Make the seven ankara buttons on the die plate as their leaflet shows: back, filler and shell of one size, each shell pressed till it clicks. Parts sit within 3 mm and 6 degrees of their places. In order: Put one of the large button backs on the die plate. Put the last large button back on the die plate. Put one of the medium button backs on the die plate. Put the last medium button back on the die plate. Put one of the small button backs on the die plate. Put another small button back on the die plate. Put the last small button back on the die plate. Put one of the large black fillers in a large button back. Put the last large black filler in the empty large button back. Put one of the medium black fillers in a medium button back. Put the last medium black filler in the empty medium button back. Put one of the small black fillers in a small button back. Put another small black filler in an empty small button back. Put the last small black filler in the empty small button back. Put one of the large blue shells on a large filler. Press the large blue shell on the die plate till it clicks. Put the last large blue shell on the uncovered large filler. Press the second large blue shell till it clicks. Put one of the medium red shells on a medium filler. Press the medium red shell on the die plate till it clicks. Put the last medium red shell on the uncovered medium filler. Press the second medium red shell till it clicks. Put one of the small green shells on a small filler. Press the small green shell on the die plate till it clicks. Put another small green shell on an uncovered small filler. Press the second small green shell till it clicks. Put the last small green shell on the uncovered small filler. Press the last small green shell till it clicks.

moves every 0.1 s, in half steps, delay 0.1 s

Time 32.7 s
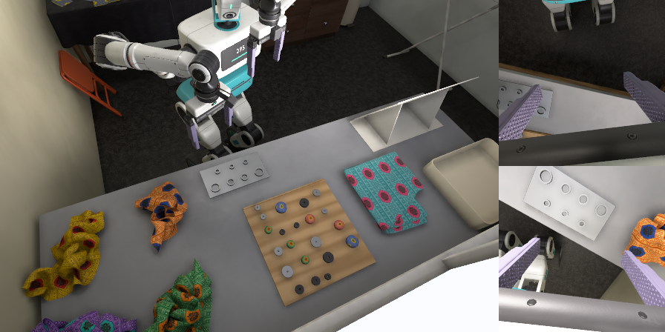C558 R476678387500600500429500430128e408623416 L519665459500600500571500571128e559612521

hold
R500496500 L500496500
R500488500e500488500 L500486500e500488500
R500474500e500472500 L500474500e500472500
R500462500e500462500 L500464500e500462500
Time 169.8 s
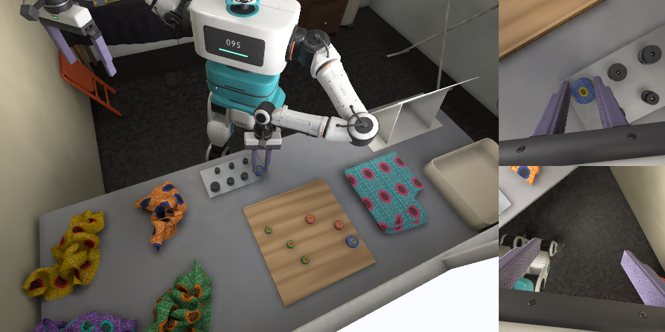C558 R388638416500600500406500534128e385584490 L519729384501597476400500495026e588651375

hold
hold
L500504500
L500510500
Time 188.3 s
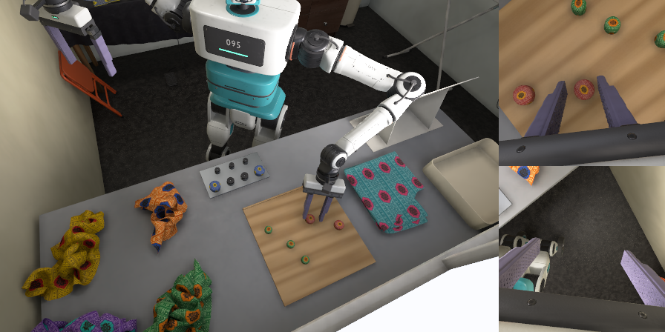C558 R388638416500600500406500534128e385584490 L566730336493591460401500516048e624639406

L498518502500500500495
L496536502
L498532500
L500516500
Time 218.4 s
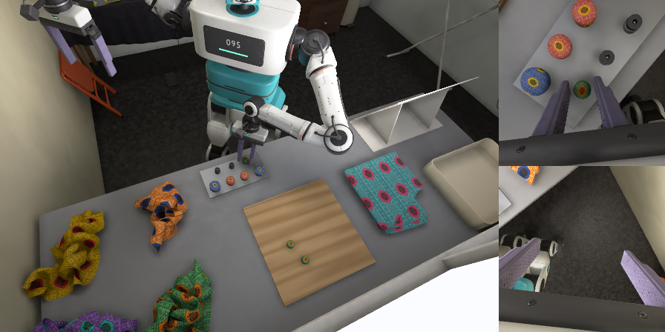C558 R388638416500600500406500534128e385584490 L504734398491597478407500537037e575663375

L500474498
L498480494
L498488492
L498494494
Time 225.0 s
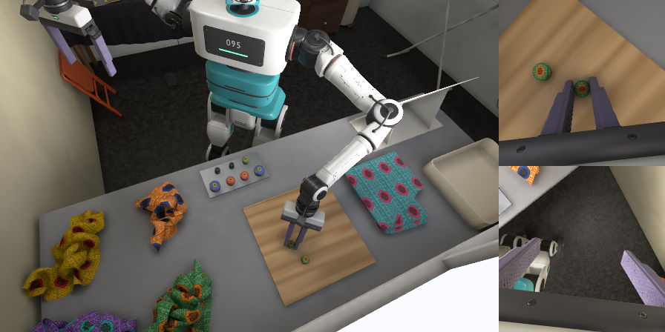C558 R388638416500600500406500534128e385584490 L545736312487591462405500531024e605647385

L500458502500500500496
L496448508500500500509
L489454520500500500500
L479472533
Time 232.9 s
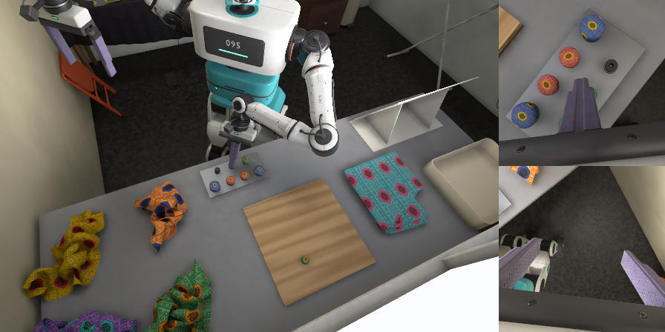C558 R388638416500600500406500534128e385584490 L493729386486591462407500536008e565659371

L557500420500496500500
L561498414500496500500
L561498414500496500500e589458519
L563500414500496500500
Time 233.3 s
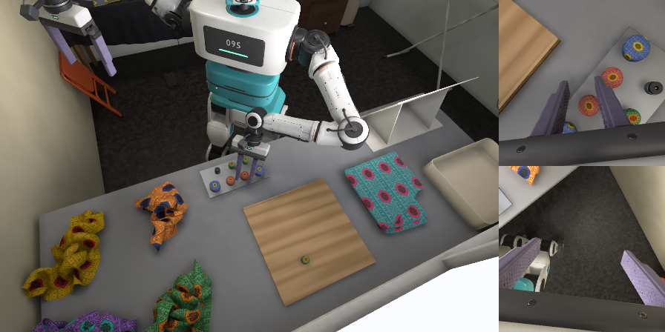C558 R388637416500600500406500534128e385584490 L504729370486591462406500533040e581653373

L563500414500494500500
L563500414
L561500414500496500500
L563500414498496500500
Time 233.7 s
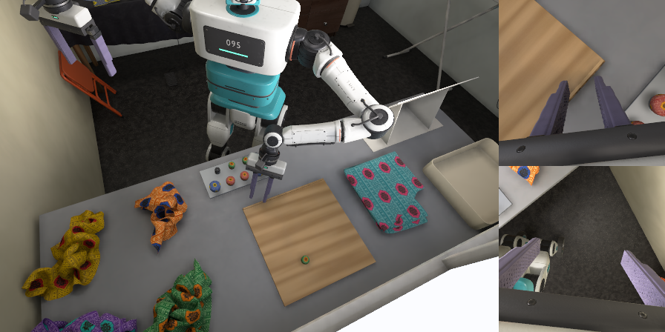C558 R388638416500600500406500534128e385584490 L518729351488591462405500530040e597647379

L563500414498496500500e533480521
L563500414500494500500e525482517
L561500414e518488513
L561500414500496500500e514494510
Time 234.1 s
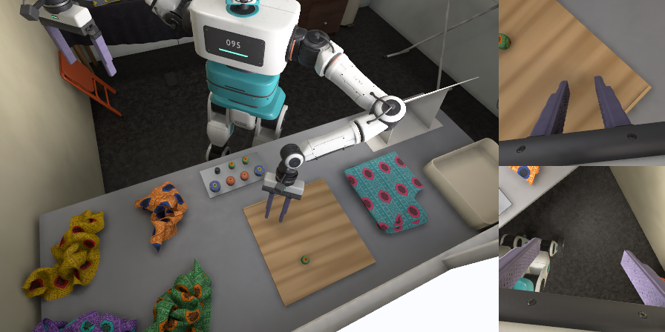C558 R388637416500600500406500534128e385584490 L533729330489592461404500527040e606642385

L563500414498496500500e506494504
L563500414498496500500
L561500416498494500500
L557502422
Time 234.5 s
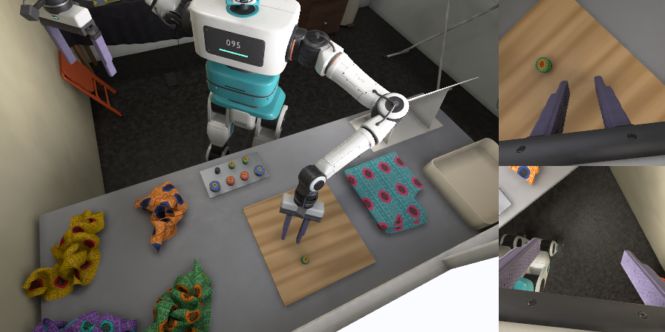C558 R388638416500600500406500534128e385584490 L546729314490591461403500524040e607641385

L550502430500496500500
L538502445
L527504465
L513504482
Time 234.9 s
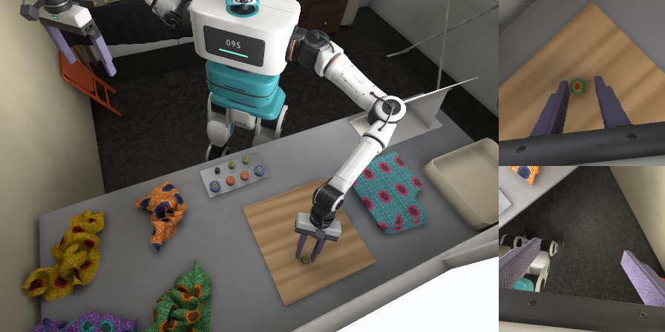C558 R388638416500600500406500534128e385584490 L556730299491591461402499522040e604643383

hold
L500500500
hold
L502504500500500500495
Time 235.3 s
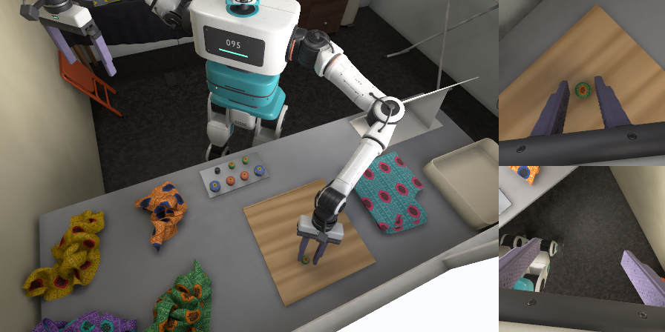C558 R388638416500600500406500534128e385584490 L557730299491591460402500521040e604643383

L500520502
L500534502
L502530500
L500518500
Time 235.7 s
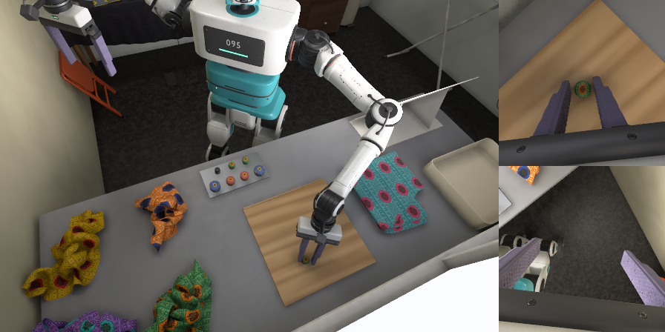C558 R388638416500600500406500534128e385584490 L557735299491591460402499521035e603645382

hold
hold
L500500500
L500500500500498500489
hold
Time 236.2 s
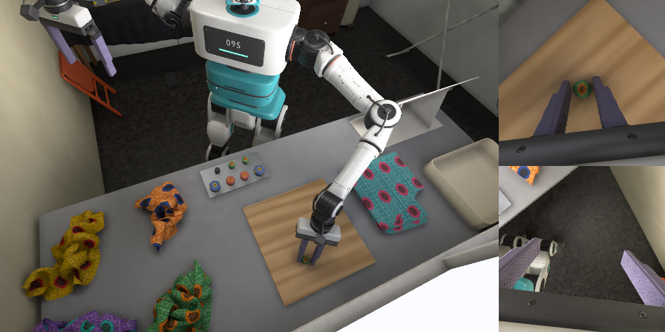C558 R388638416500600500406500534128e385584490 L557736299491591460402499522035e602645382

hold
hold
hold
hold
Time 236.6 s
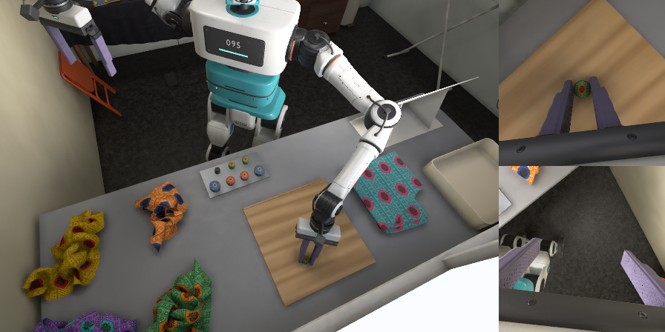C558 R388638416500600500406500534128e385584490 L557736299491591460402499521025e602645382

L500500500500500500497
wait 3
L500478500
L500458502
L494448508
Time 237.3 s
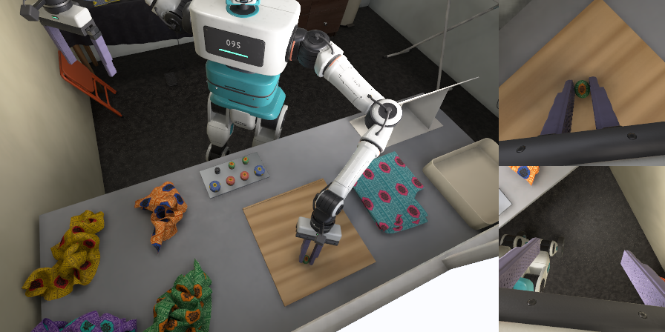C558 R388638416500600500406500534128e385584490 L557733299491591460402500521024e603645383

L485454518500502500500e512478506
L467472537e510482506
L450490558500504500500e510488506
L440500574e506500504
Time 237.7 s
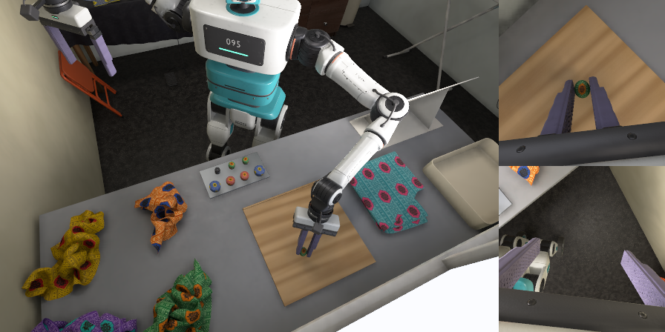C558 R388638416500600500406500534128e384583490 L551725305491591460402500522024e606640384

L433500580500504500500e500502500
L431502584502504500500
L429502582502504500500
L429502584502504500500
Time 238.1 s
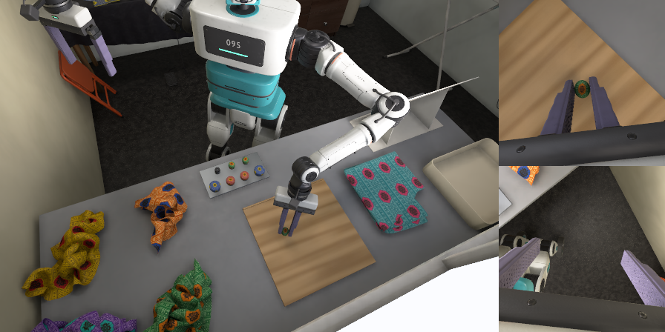C558 R388637416500600500406500534128e385584490 L535725325490591460403500525024e605641384

L429500584500504500500
L429500584500506500500
L429502582e459508473
L429500582502504500500
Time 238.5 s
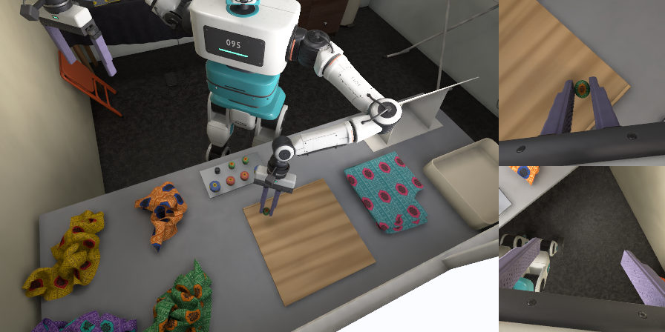C558 R388637416500600500406500534128e385584490 L519725343488591460404500528024e599643379

L429500582502504500500
L431500584500504500500
L431502584500504500500e425518469
L429500584500504500500
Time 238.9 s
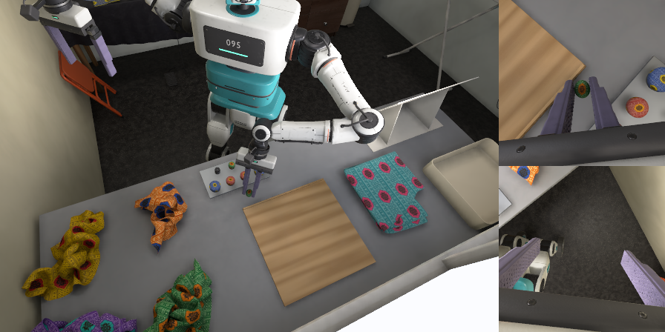C558 R388638416500600500406500534128e385584490 L506725359487591461405500531024e589646374

L429500582500506500500
L429500584502506500500
L431502582502504500500
L435504576e400524499
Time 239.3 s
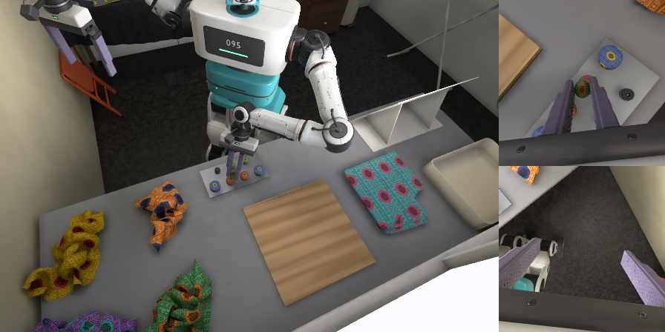C558 R388637416500600500406500534128e385584490 L489725379486591462406500534024e563653369

L442506568500504500500
L456510553
L473514535
L485510516
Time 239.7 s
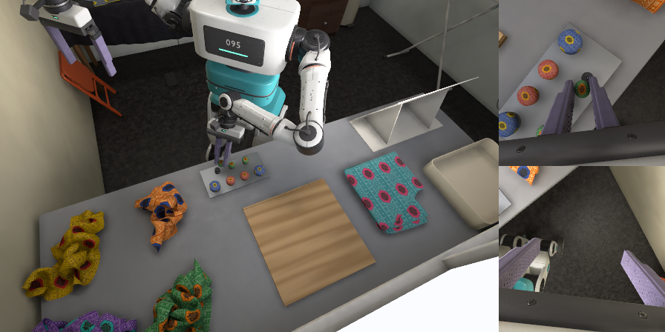C558 R388638416500600500406500534128e385584490 L479727390486591462407500536024e549657370

L496504506
hold
hold
L493502480
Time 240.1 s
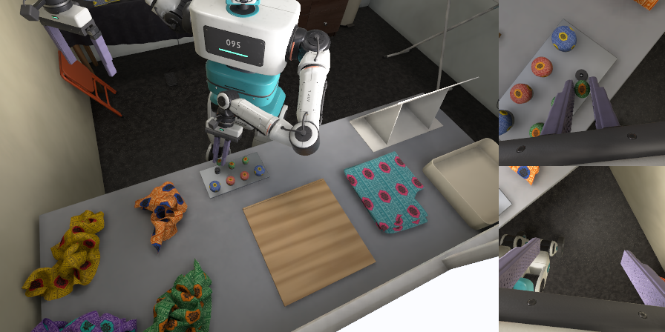C558 R388638416500600500406500534128e385584490 L478728391485591462407500536024e547659371

L487504464
L489510470
L494516488
L498520498
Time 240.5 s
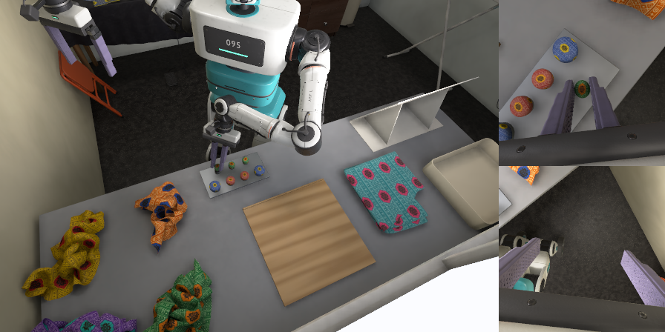C558 R388638416500600500406500534128e385584490 L476729386486591462407500536024e548658371

L500518500
L500516500
L500512500
L500506500
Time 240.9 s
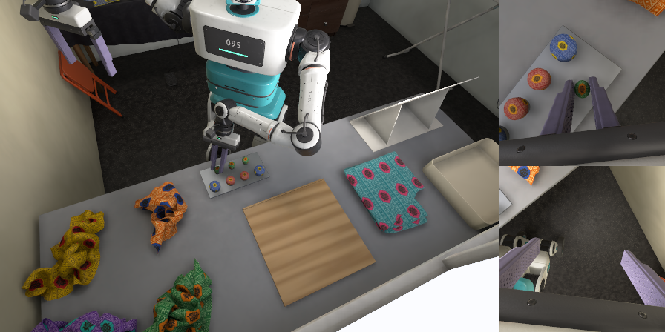C558 R388637416500600500406500534128e385584490 L476733386485591462407500536024e548660371

L500506500
hold
hold
L500506500500500500513
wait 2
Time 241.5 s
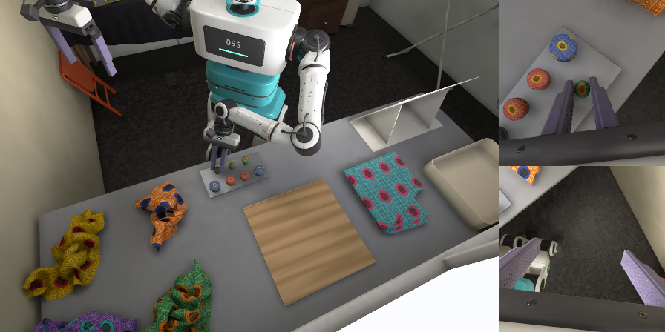C558 R388638416500600500406500534128e385584490 L476733386485591461407500536026e548660371

hold
L500492500
L500478500
L500474498
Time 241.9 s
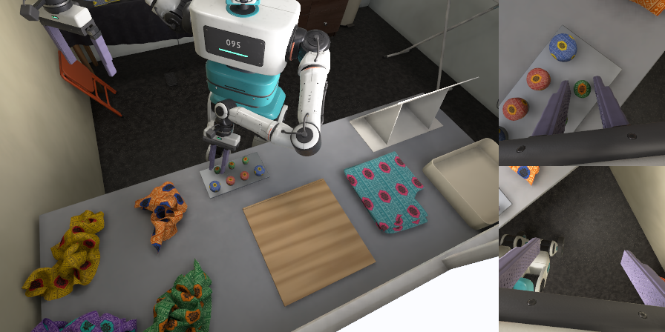C558 R388638416500600500406500534128e385584490 L476732386485591462407500536037e548660371

L498478494
L498486492
hold
hold
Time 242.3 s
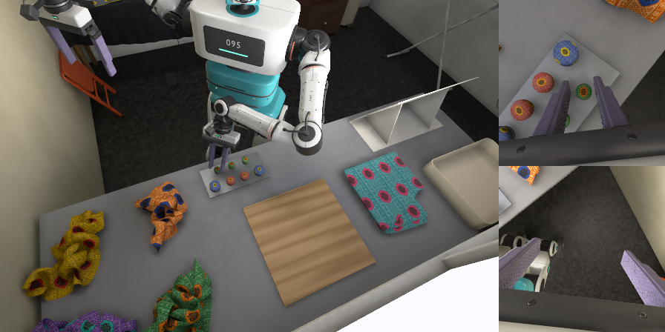C558 R388638416500600500406500534128e385584490 L476729385485591462407500536037e549658371

hold
L498500500500500500463
hold
hold
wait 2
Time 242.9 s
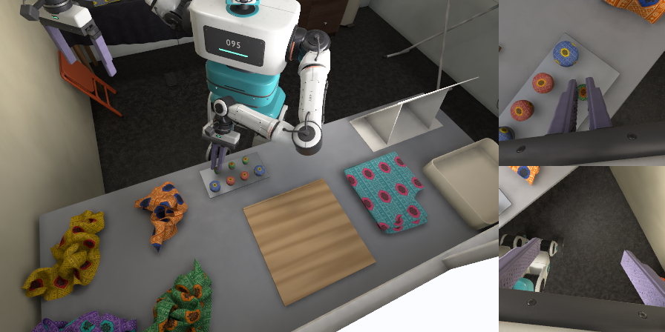C558 R388638416500600500406500534128e385584490 L476729384485591462407500536003e549658371

hold
L500504500
L500510500e498498500
L500514500
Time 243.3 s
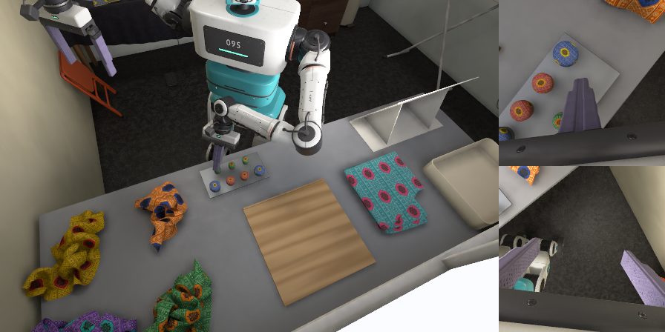C558 R388638416500600500406500534128e385584490 L476730385485591462407500536000e548658371

L500516500
L500518500
L502522500
L500524500
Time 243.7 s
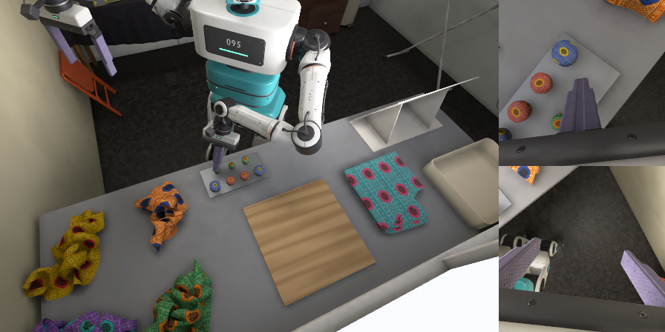C558 R388637417500600500406500534128e385583490 L475730384485591461407500536000e548658371

hold
hold
L502504500
L502484500504500498540
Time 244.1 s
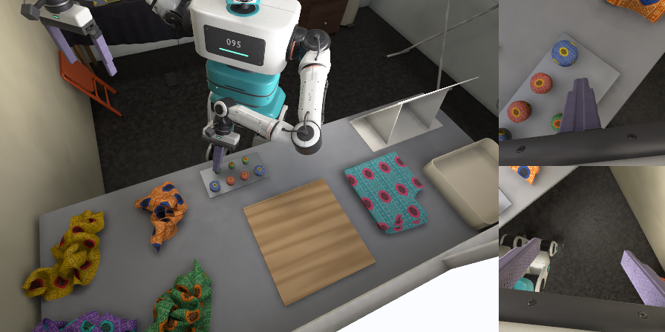C558 R388638417500600500406500534128e384584490 L475730385485591461407500536000e548658371

L502458502502500500540
L504436506500500500540
L516424509500500500540
L530418511500500500540e514454488
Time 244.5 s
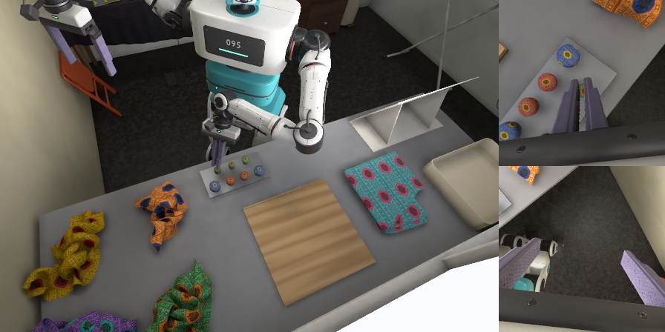C558 R388637416500600500406500534128e385584490 L476720386485591462407500536019e548655370

L546420514500500500540
L554428516500500500540
L548450512500500500531e532458493
L536472507e522452495
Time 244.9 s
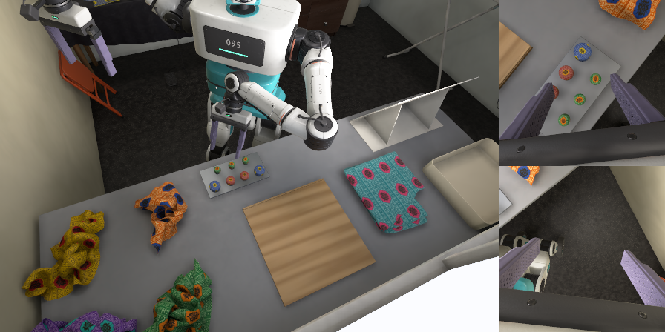C558 R388637416500600500406500534128e385584490 L486704389484591462407499536098e554646367

L520488503e510466498
Le502488500
hold
hold
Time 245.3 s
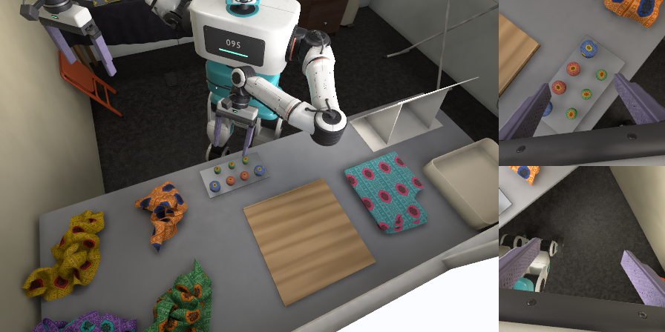C558 R388637416500600500406500534128e385584490 L490701389485591462407500536100e558639367

hold
hold
hold
hold
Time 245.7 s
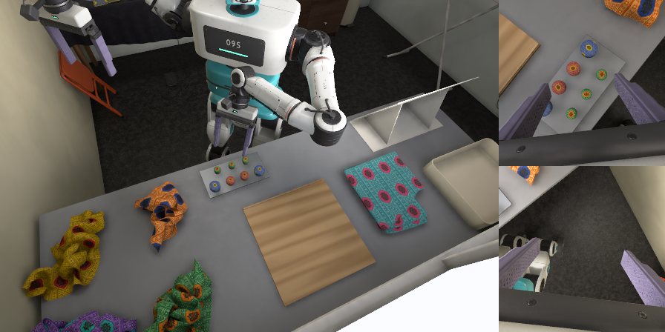C558 R388638416500600500406500534128e385584490 L490702389485591462407500536100e558639367

hold
hold
hold
hold
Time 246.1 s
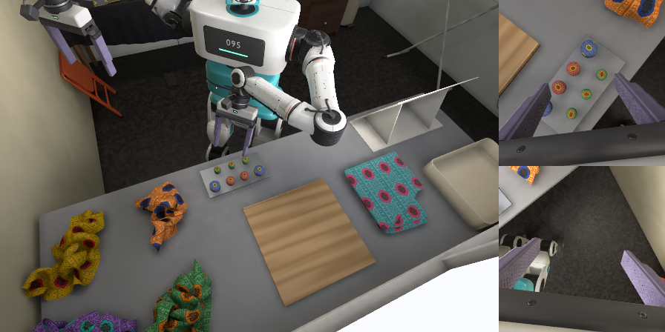C558 R388638416500600500406500534128e385584490 L490702389485591462407500536100e558639367

done
